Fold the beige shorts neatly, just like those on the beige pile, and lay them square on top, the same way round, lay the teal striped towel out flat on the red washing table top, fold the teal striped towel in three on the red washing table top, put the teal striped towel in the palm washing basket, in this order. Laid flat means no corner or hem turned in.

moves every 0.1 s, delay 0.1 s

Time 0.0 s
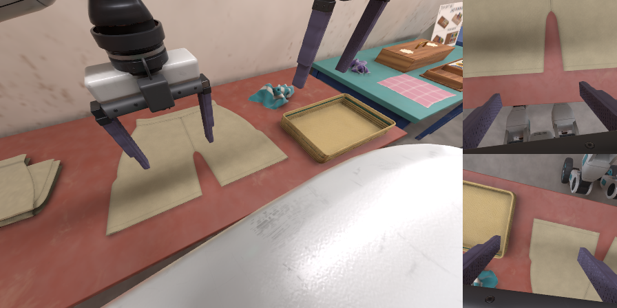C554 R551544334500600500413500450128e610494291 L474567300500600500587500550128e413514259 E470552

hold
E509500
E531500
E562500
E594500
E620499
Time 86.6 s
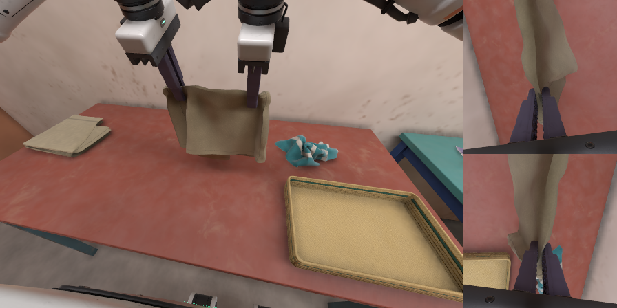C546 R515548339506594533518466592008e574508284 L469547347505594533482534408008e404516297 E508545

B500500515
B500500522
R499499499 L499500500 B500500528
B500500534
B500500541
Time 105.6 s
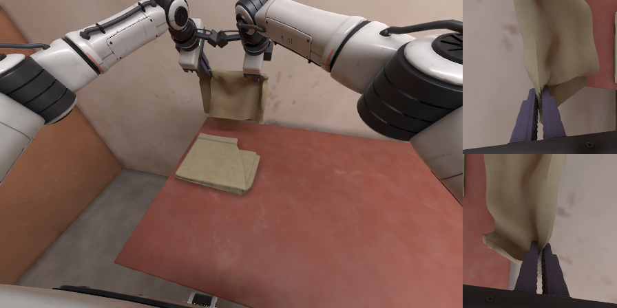C546 R525555399518570569517429568007e553520289 L480555410517570569483571432008e423527307 E508545

R497525489503500500500 L497525489503500499500
R497522484503500499500 L496521484503500499500
R496519480 L495518480
R495516478501500500500 L494516477501500500500
R495515477501500500500 L494516477501500500500
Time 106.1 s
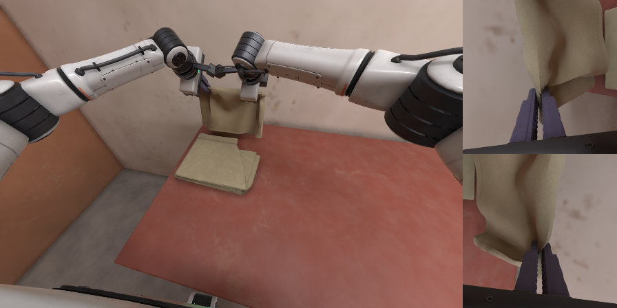C546 R523568392518565573516424564007e565523290 L479568403518566573484575436008e411535304 E508545

R495516477501500500500 L494516477501500499500
R495516477501500499500 L494516478502500499500
R495517477501500499500 L495518478
R495518478 L495518478501500500500e484505490
R495518479501501500500 L495518478501500500500
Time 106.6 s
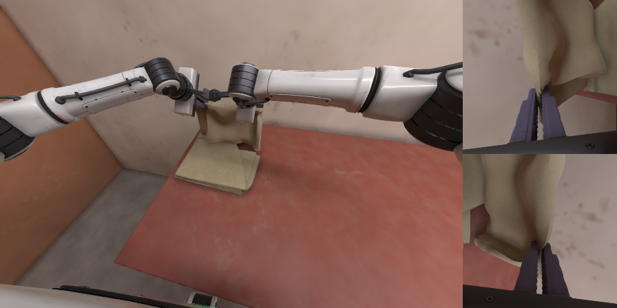C546 R520577379518563575515423562007e572525290 L475577390518563575485577438008e400541298 E508545

R495517479 L495517479501500500500
R495518478501500499500 L494518479501500500500
R495518478502500499500 L495518479501500500500
R495518479 L495518479502500500500
R495518479502500499500 L495518479502500499500
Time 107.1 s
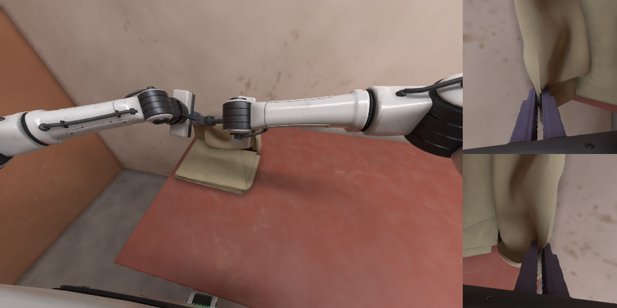C546 R517587367519561577515421559007e573528290 L472587378519562577485579440008e393545293 E508545

R495518479503500499500 L495518479502500499500
R495518479 L495518479503500500500
R495518479502500499500 L495518479503500500500
R496517481503500499500 L495518480502500499500
R496515484 L496515484502500499500
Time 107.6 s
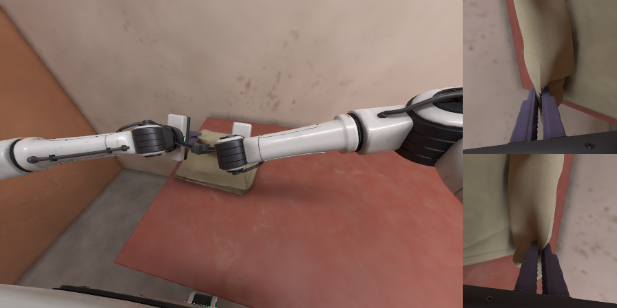C546 R514597355519558579514418556007e571533291 L470597366519558580486582444008e386551287 E508545

R497511488 L497510489
R499505494 L499505494
hold
R500500500501500500500 L500500500
hold
